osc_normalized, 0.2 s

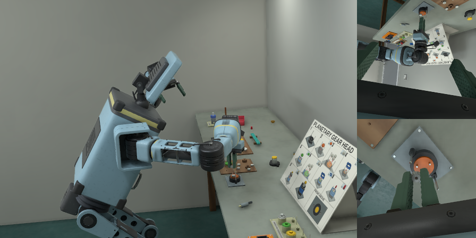R 506 -200 880, 0 2 -100, 76 -65 -1, 13. L 325 152 1154, 29 -73 -62, 95 29 11, 110. Base. Camera -54 -1865 1645, 18 94 -29, 97 -22 -8

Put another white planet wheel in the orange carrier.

[0.001, -0.004, -0.033, -0.006, 0.000, 0.007, 1.00, 0.000, 0.000, 0.000, 0.000, 0.000, 0.000, -1.00, 0.000, 0.000, 0.000]
